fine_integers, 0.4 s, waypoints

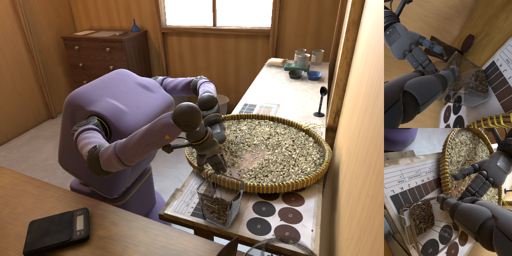R 727 -368 161, 47 -29 -84, -10 92 -37, 23, tips 62 75 74, 26 113 100, 7 113 100. L 694 -216 111, 43 -10 -90, -29 92 -25, 23, tips 63 -75 73, 26 -113 100, 7 -113 100. Camera 932 -944 649, -37 80 -48, 92 40 -5
72671,-36751,16101,-2652,26243,-4778,2270,6219,7472,7393,2632,11302,10000,718,11302,10000,69384,-21590,11070,-4819,26725,-2541,2302,6258,-7478,7328,2632,-11339,9972,718,-11340,9972

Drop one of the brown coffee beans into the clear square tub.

72571,-37362,16054,-2665,26202,-4868,2605,6220,7470,7405,2632,11912,9488,718,11342,9993,69279,-22578,11156,-4914,26649,-2738,2694,6283,-7463,7327,2632,-12107,9377,718,-11365,9957
